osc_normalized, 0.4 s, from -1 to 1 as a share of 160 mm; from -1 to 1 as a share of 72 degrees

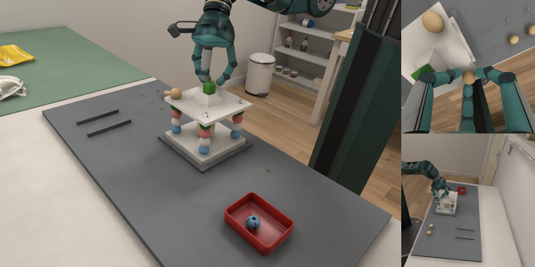R 398 184 153, 0 -1 -100, -29 -96 1, 29, tips 0 -23 151, 20 12 152, -20 12 152. Base. Camera 425 835 429, -1 -83 -56, -100 -2 5

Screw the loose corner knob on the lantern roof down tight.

[0.005, -0.002, 0.004, -0.003, 0.003, 0.594, 0.65, 0.000, 0.029, 0.002, -0.029, -0.014, 0.007, 0.028, -0.018, 0.007, 0.000, 0.000, 0.000]
